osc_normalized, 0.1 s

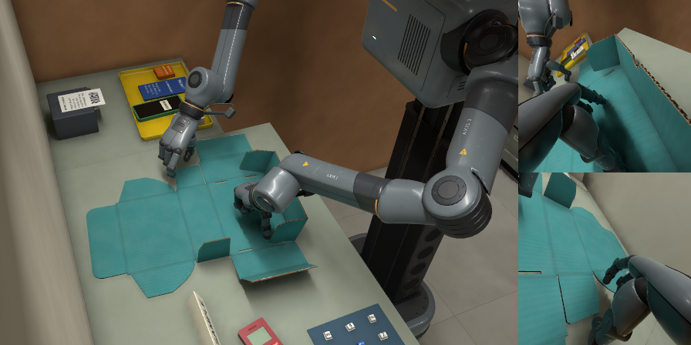R 573 -183 22, 15 0 -99, 79 60 12, 35, tips 17 11 113, 27 82 114, 6 44 75, -13 40 67. L 456 35 13, 0 0 -100, -5 100 0, 72, tips 17 13 122, 29 -106 123, 6 -44 75, -13 -40 67. Base. Camera 837 774 979, -33 -63 -70, -91 42 5

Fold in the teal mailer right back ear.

[0.012, -0.003, -0.006, 0.000, 0.000, 0.000, 0.26, 0.000, 0.000, 0.000, 0.000, 0.000, 0.000, 0.000, 0.000, 0.000, 0.000, 0.000, 0.000, 0.000, 0.000, 0.000, 0.000, 0.000, 0.000, -0.19, 0.000, 0.000, 0.000, 0.000, 0.000, 0.000, 0.000, 0.000, 0.000, 0.000, 0.000, 0.000, 0.000, 0.000, 0.000]
